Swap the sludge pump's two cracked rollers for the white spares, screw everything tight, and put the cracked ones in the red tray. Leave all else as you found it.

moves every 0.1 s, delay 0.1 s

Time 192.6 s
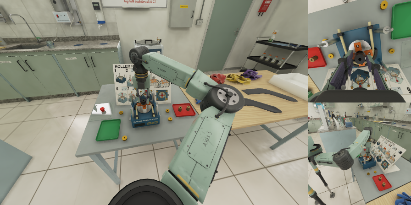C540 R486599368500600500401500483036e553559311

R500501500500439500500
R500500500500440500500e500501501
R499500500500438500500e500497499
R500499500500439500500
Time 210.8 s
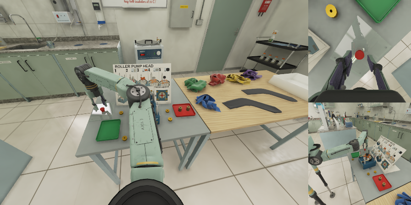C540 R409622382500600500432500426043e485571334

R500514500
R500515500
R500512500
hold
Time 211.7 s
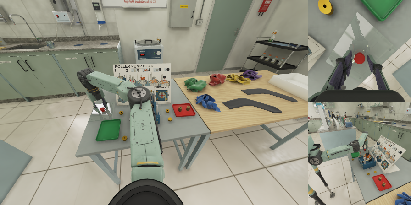C540 R409629382500600500432500426039e485574334

hold
hold
hold
hold
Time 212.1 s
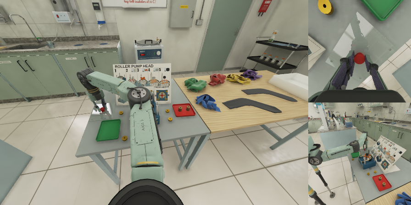C540 R409629382500600500432500426028e485574334

hold
R500500500500500500490
hold
hold
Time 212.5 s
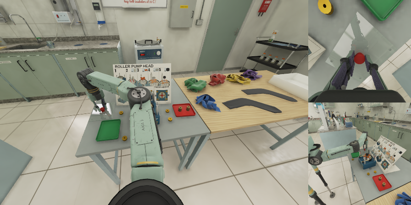C540 R409629382500600500432500426028e485574334

hold
hold
R500490500
R500477500
R503460499500503500500
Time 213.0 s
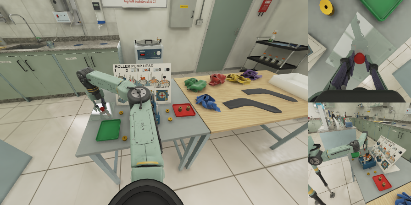C540 R409624382500600500432500426028e485572334

R508449498500509500500
R515445498500521500500
R522444497500533500500
R530451495500542500500
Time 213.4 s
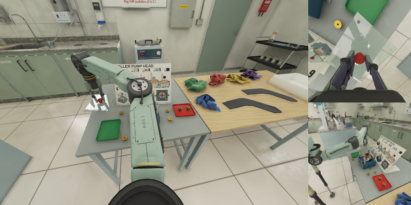C540 R414605382500600500418500443028e487563333

R538454493499549500500
R545461492499552500500
R550467491499552500500
R554475490499549500500e548484488
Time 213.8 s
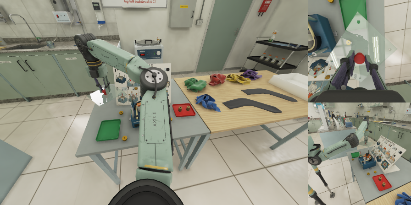C540 R433585378499600501402499521028e505549328

R556481490499544500500
R558487490499533499500
R559491490499521499500
R559496490499510500500
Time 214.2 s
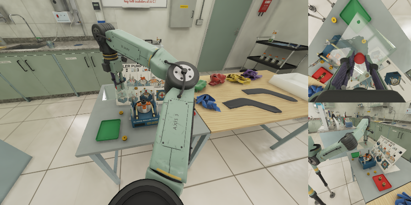C540 R458579373500600501424499566028e526544320

R559499490499503500500
R555503491
R548506492
R533509494
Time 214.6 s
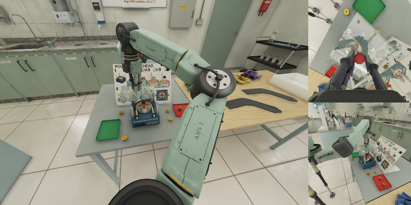C540 R480579369500600500427499568028e545545311

R519511497e516510494
R508512499
R503513500
R501513500
